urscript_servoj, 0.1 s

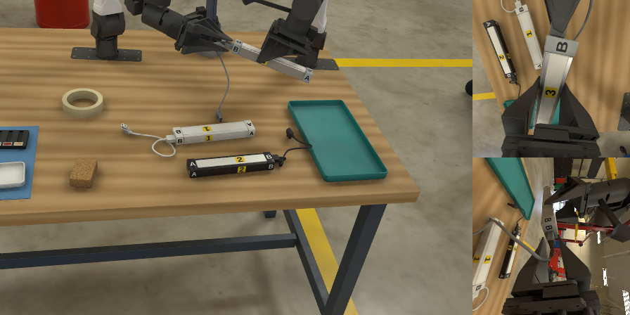R joints 29 -9 139 -29 60 71, 353 -2 205, 51 84 -16, -12 26 96, 24. L joints 22 14 78 79 75 97, 372 83 190, 5 -29 -96, -96 27 -13, 40. Camera 1529 -187 815, -77 16 -62, 12 99 12
servoj([0.5027, -0.1599, 2.4198, -0.5050, 1.0553, 1.2403]) # right
rq_move(173) # right
servoj([0.3829, 0.2392, 1.3613, 1.3819, 1.3176, 1.6853]) # left
rq_move(118) # left

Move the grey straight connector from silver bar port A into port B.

servoj([0.4434, -0.2432, 2.4599, -0.4676, 1.0183, 1.2323]) # right
servoj([0.3829, 0.2392, 1.3613, 1.3819, 1.3177, 1.6791]) # left
rq_move(152) # left
